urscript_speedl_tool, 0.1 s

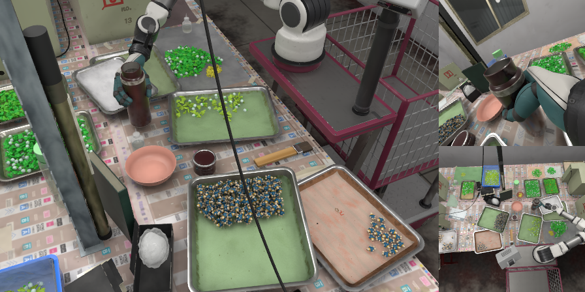R -234 754 951, 42 50 -76, -88 0 -48, 45, tips 15 16 123, 20 74 124, 4 78 125, -12 84 121. Camera 887, 0 71 71, 100 0 0

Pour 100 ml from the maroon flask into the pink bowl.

speedl(in_tool([0.002, 0.002, -0.008, 0.00, 0.00, 0.00]), a=5)
rq_move(175)
set_thumb([0.000, 0.000, 0.000])
set_index([0.000, 0.000, 0.000])
set_middle([0.000, 0.000, 0.000])
set_ring([0.000, 0.000, 0.000])
